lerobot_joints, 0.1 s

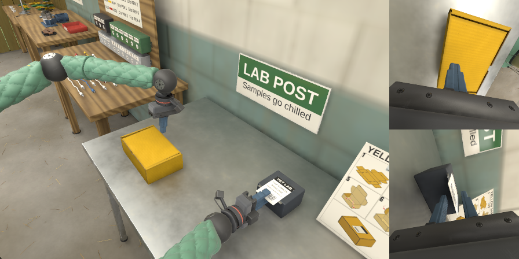R joints 97 36 -121 76 -31 -30 49, 1132 -255 77, 97 24 -4, 4 1 100, 30. L joints 102 31 -98 77 107 -95 -32, 907 151 148, -13 -3 -99, -97 -21 14, 0. Torso joints 485. Base. Camera 697 -721 787, 30 75 -59, 93 -38 -1
{"right_j1.pos": 97.2, "right_j2.pos": 36.3, "right_j3.pos": -121.0, "right_j4.pos": 75.7, "right_j5.pos": -31.2, "right_j6.pos": -30.4, "right_j7.pos": 49.1, "right_grip.pos": 27, "left_j1.pos": 102.1, "left_j2.pos": 30.7, "left_j3.pos": -97.8, "left_j4.pos": 76.5, "left_j5.pos": 106.6, "left_j6.pos": -94.6, "left_j7.pos": -32.4, "left_grip.pos": 0, "t1.pos": 484.9, "forward.pos": 0.0, "left.pos": 0.0, "turn_left.pos": 0.0}

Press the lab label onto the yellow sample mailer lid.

{"right_j1.pos": 97.2, "right_j2.pos": 36.3, "right_j3.pos": -121.0, "right_j4.pos": 75.7, "right_j5.pos": -31.1, "right_j6.pos": -30.4, "right_j7.pos": 49.1, "right_grip.pos": 0, "left_j1.pos": 102.1, "left_j2.pos": 30.7, "left_j3.pos": -97.8, "left_j4.pos": 76.5, "left_j5.pos": 106.6, "left_j6.pos": -94.6, "left_j7.pos": -32.4, "left_grip.pos": 0, "t1.pos": 485.0, "forward.pos": 0.0, "left.pos": 0.0, "turn_left.pos": 0.0}
